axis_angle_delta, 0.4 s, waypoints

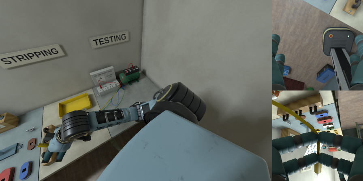R 411 59 230, 49 49 -72, -69 73 2, 0, tips 19 -7 108, 19 8 108, -19 8 107, -19 -6 108. L 474 310 291, 0 0 -100, 0 -100 0, 112, tips 19 66 131, 19 -66 131, -19 -66 131, -19 66 131. Base. Head -57 49. Camera 96 -64 663, 36 -55 -76, -84 -55 0

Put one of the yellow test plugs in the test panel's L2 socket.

right position: -0.7 3.1 2.8; rotation: 0.64 -0.68 -0.35 6.6; thumb: 0.0 0.9 -0.6; index: 0.0 -1.3 -1.1; middle: 0.0 -1.2 -0.9; ring: 0.0 1.1 -1.0
base: 0.0 0.0 0.0
